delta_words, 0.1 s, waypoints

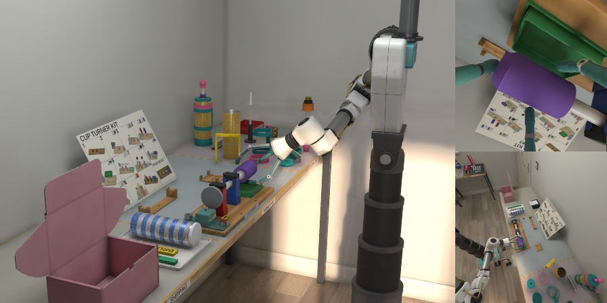R 74 776 2283, -73 61 31, -40 0 -92, 86, tips 0 -55 199, 42 22 199, -41 22 199. Base. Camera 869, 0 30 96, 100 0 0

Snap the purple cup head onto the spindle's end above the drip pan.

R left 1 near 2 tipaway 0 close 15t500510500i500500500m500502500 B500500500
